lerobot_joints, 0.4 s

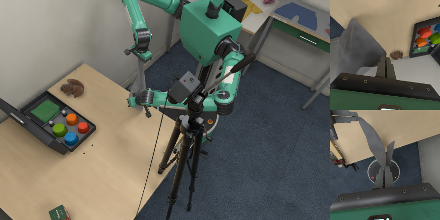R joints 119 18 -107 98 -64 80 63, 535 -12 372, -1 -1 -100, 18 -98 1, 2. L joints 97 39 -109 90 -58 43 -63, 673 94 241, 13 -63 -77, 97 -7 22, 2. Torso joints 620. Base. Camera 1129 855 1418, -41 -42 -81, -81 58 11
{"right_j1.pos": 118.8, "right_j2.pos": 18.2, "right_j3.pos": -107.1, "right_j4.pos": 98.4, "right_j5.pos": -63.7, "right_j6.pos": 80.1, "right_j7.pos": 63.1, "right_grip.pos": 2, "left_j1.pos": 96.9, "left_j2.pos": 38.7, "left_j3.pos": -108.6, "left_j4.pos": 89.9, "left_j5.pos": -57.9, "left_j6.pos": 42.6, "left_j7.pos": -63.2, "left_grip.pos": 2, "t1.pos": 619.8, "forward.pos": 0.0, "left.pos": 0.0, "turn_left.pos": 0.0}

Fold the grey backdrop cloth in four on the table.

{"right_j1.pos": 118.1, "right_j2.pos": 19.4, "right_j3.pos": -107.5, "right_j4.pos": 102.0, "right_j5.pos": -65.2, "right_j6.pos": 78.3, "right_j7.pos": 63.3, "right_grip.pos": 0, "left_j1.pos": 101.8, "left_j2.pos": 32.1, "left_j3.pos": -110.9, "left_j4.pos": 84.3, "left_j5.pos": -59.6, "left_j6.pos": 53.1, "left_j7.pos": -70.3, "left_grip.pos": 0, "t1.pos": 620.5, "forward.pos": -0.1, "left.pos": 0.2, "turn_left.pos": 0.0}
